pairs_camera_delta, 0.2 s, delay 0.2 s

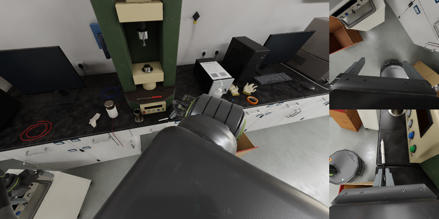R 58 60 943, -56 65 51, -31 -74 60, 8. L -621 381 544, 0 63 77, 55 -65 53, 110. Camera 786, 0 -63 -78

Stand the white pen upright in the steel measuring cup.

R: position x=-6 y=-25 z=-36 rotation rx=-6.1 ry=+3.1 rz=+3.6 grip=-8 | L: position x=+0 y=+0 z=+0 rotation rx=+0.1 ry=+0.0 rz=+0.0
